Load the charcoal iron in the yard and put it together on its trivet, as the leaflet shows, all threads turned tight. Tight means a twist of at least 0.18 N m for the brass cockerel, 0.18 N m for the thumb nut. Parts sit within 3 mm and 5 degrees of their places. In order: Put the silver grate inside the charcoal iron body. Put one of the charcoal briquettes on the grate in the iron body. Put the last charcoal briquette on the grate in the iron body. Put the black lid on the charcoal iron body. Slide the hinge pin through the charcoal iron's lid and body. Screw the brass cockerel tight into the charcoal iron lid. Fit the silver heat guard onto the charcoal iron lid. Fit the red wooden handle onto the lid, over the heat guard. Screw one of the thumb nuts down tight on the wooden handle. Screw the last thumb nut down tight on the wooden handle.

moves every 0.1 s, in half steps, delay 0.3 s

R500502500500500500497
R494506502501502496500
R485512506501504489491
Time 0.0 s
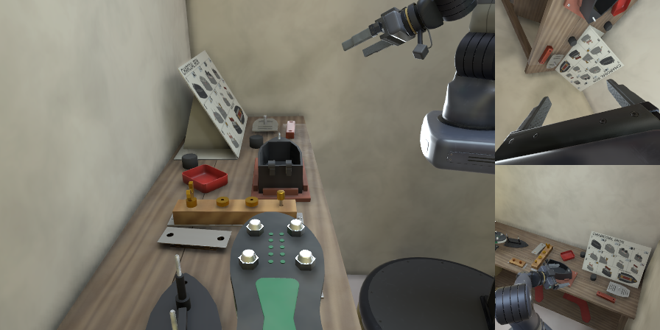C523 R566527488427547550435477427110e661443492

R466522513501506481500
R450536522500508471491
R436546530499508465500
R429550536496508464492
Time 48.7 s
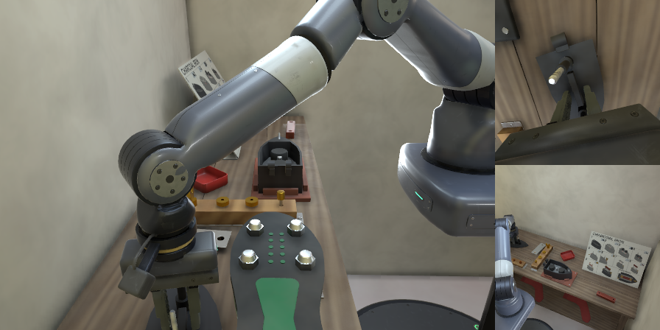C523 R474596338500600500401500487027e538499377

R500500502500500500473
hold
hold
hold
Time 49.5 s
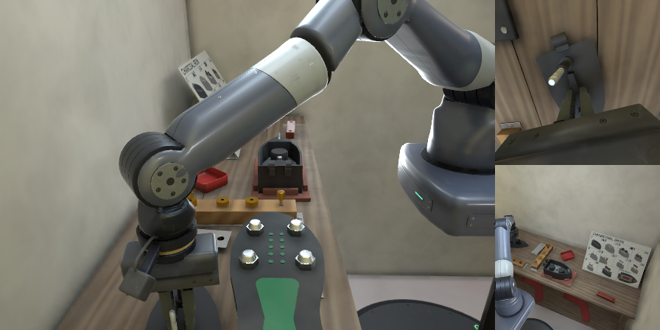C523 R474596338500600500401500487012e538499377

R500488500
R500474502
R498446508498500504500
R493432522494500508500
R483438548488500516500
R476462575481498523500
R487472592481500525500
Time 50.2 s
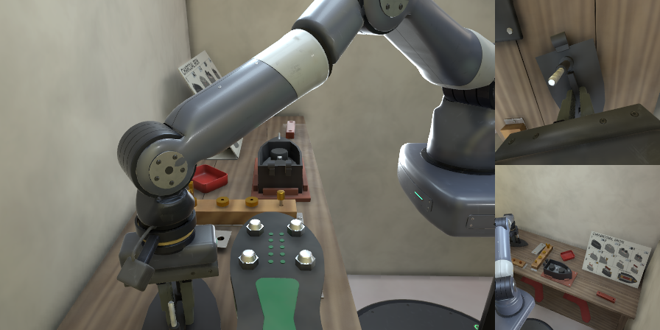C523 R474593338500600500401500487012e539495378

R507470596483504524500
R525464593487504520500
R540460587492506516500
R548458581494506514500
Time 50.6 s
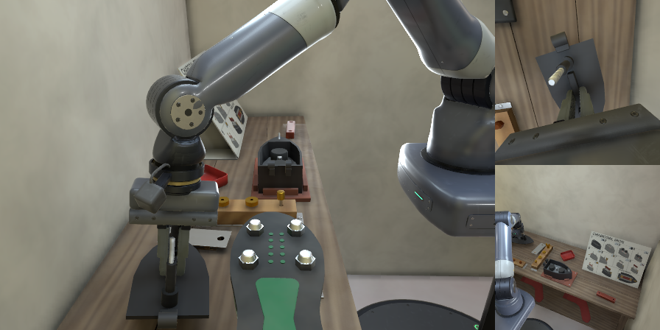C523 R470583353484598488402483488012e543479390

R552458580494506512500
R556460578496506510500
R560460578498508506500
R560464578498508502500
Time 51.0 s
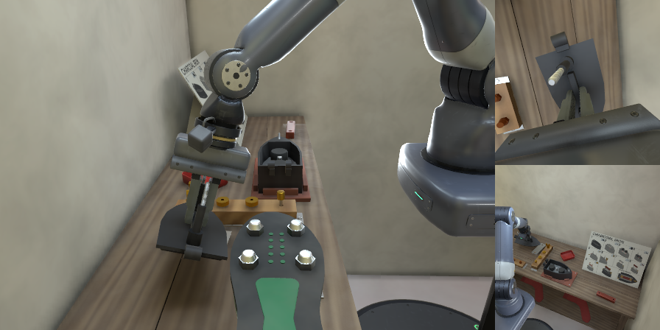C523 R476576370472594482405470493012e554463402

R562470580498506500500
R562476582500504496500
R562482584502506492500
R564488586504506490500
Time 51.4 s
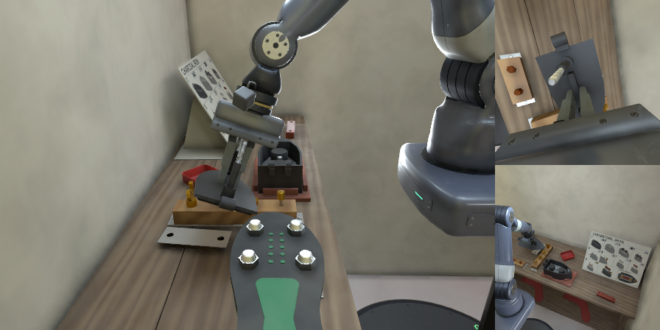C523 R490567389465592481407464500012e568452412

R566492586506504488500
R566496586508504484500
R566500588509504480500
R564504588509504478500
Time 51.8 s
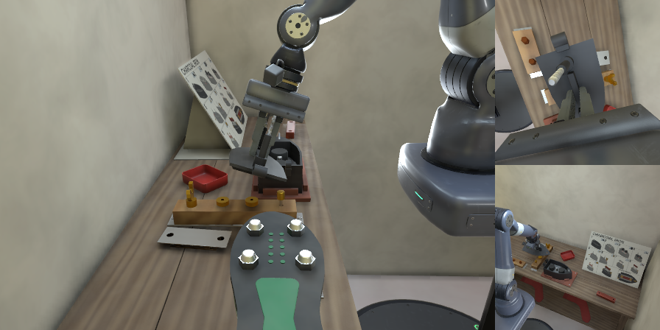C523 R504563407468593483405468503012e580446420

R564506588511504476500
R562504586511504478500
R556504580511504480500
R546508571509504482500
